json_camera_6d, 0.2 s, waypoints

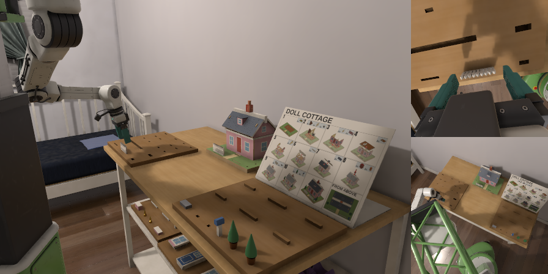R -392 5 1501, 19 91 37, 51 23 -83, 94. Base. Camera 1314, -3 -96 -29
{"arm": {"position": [-0.392, 0.005, 1.501], "rotation": [0.837, -0.343, 0.427, 0.515, 0.228, -0.827], "gripper": 0.094}, "base": [0.000, 0.000, 0.000]}

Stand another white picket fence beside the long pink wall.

{"arm": {"position": [-0.401, 0.015, 1.506], "rotation": [0.837, -0.342, 0.428, 0.516, 0.227, -0.826], "gripper": 0.094}, "base": [0.000, 0.000, 0.001]}
